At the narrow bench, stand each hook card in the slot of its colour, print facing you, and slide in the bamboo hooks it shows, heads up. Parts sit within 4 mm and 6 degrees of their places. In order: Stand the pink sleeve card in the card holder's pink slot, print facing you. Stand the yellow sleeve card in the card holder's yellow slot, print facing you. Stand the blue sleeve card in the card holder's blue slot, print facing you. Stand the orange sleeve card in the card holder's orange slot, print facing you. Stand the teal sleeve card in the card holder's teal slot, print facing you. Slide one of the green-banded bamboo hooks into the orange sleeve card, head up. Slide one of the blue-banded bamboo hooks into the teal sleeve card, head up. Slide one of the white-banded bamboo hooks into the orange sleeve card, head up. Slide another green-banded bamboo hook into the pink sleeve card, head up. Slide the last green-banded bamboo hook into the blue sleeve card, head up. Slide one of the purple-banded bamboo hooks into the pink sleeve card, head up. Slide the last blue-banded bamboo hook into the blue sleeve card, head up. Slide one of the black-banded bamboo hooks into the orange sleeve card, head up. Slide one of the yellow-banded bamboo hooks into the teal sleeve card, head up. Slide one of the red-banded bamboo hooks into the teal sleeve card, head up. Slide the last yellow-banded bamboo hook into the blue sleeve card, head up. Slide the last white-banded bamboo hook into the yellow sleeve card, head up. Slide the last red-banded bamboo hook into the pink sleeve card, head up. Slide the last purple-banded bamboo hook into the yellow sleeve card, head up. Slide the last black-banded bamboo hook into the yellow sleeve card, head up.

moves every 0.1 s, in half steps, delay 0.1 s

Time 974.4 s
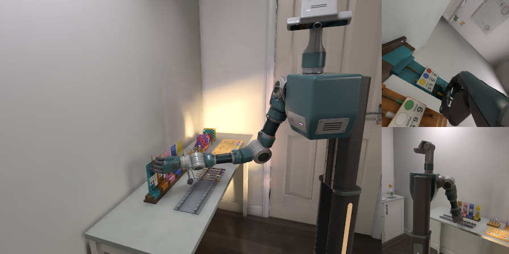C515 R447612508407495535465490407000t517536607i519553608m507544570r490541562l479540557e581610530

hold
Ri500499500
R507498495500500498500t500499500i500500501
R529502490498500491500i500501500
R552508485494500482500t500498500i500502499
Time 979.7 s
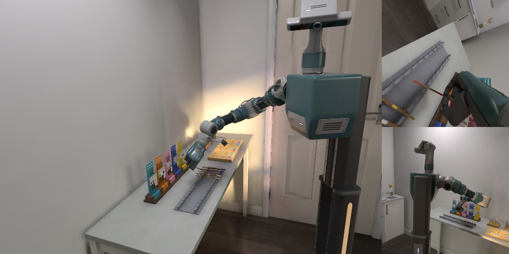C515 R490624526451582531463513408000t517536606i519552608m506544570r490540563l479540556e584567584

R434442444506486567500
R431442444507488569500
R426442438507492569500
R420442437509496570500
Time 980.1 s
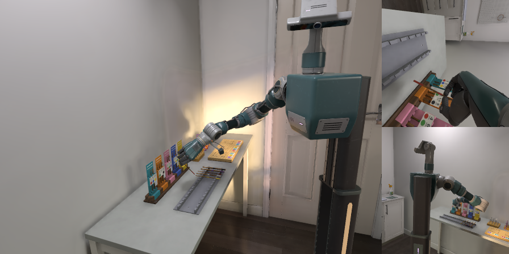C515 R477612516421554529466502406000t517536606i519552608m506544570r490540563l479540556e585579577

R415442432509500570500
R411444431512502568500
R412450433513504560500
R418458443513506552500
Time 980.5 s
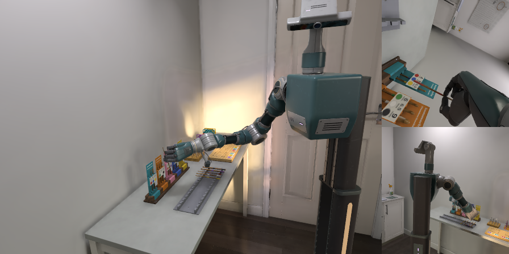C515 R456598502406509533466492406000t517536606i519552608m506544570r490540563l479540556e582601553

R431472458510506539500
R450488475507504524500
R470496489503502513500
hold
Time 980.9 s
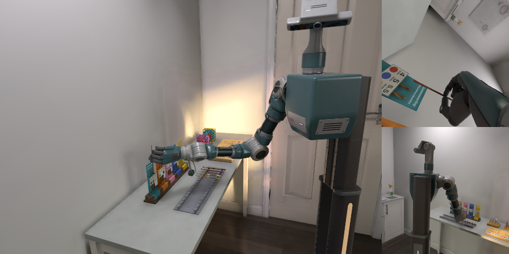C515 R447596498407493535465490407000t517536606i519552608m506544570r490540563l479540556e578608533

hold
hold
hold
hold
R493502503
